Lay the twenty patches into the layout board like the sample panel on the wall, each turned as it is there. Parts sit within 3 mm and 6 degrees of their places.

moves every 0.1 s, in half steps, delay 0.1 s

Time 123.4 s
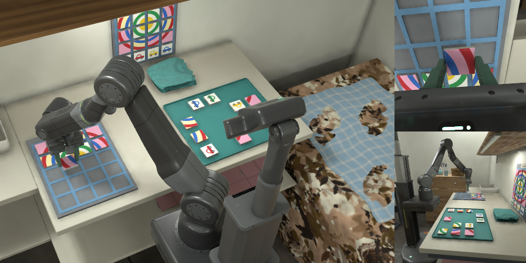C547 R417854531500600500412500452050e469728496

R464534488
R486524496501502503500
hold
R503500499
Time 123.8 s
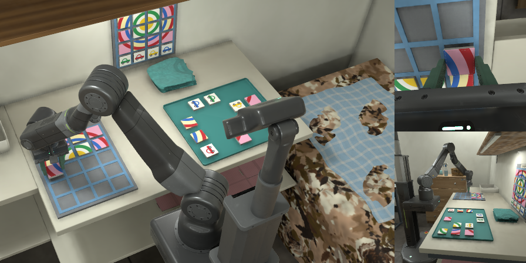C547 R407861528500600500412500452050e461734496

hold
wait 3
R504498500
hold
R504498500
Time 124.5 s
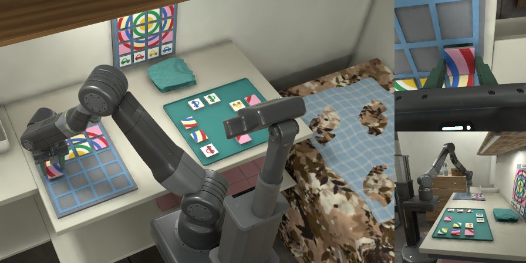C547 R407862528499600500412499453050e461734496

hold
hold
R502504501
R502510501
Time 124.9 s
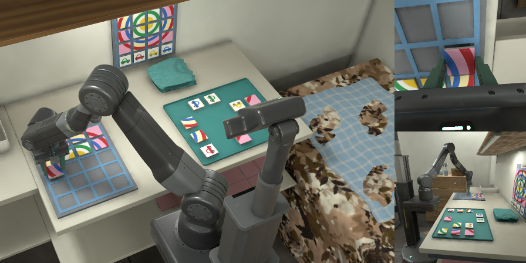C547 R407862529499600500412499453050e461734496

R501512498
R501512498
R503510499
R502506501
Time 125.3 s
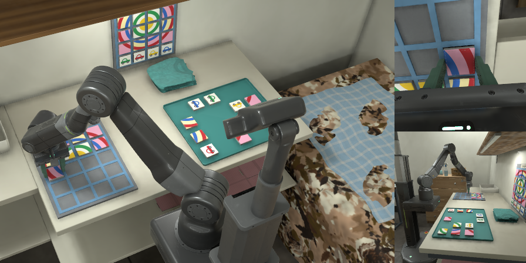C547 R407865529500600500412500453050e459736496

hold
hold
R503500499500500500508
hold
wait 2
